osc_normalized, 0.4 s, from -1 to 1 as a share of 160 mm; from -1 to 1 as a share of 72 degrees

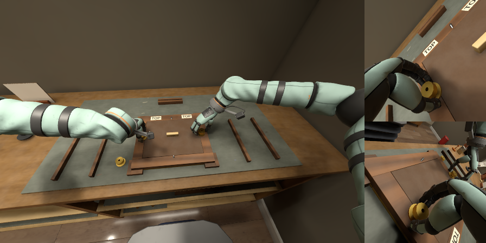R 487 -128 54, 0 -1 -100, -24 97 -1, 34, tips 12 16 105, 20 62 105, 6 62 106. L 485 121 53, -1 -1 -100, -100 -2 1, 34, tips 13 -16 105, 20 -62 105, 5 -62 105. Base. Camera 181 -9 466, 66 -8 -74, -9 -100 2

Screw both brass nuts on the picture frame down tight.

[0.000, -0.002, 0.003, 0.000, 0.005, 0.493, 0.18, 0.000, 0.000, 0.000, 0.000, 0.000, 0.000, 0.000, 0.000, 0.000, 0.000, 0.004, 0.008, 0.000, -0.002, 0.493, 0.17, 0.000, 0.000, 0.000, 0.000, 0.000, 0.000, 0.000, 0.000, 0.000, 0.000, 0.000, 0.000]
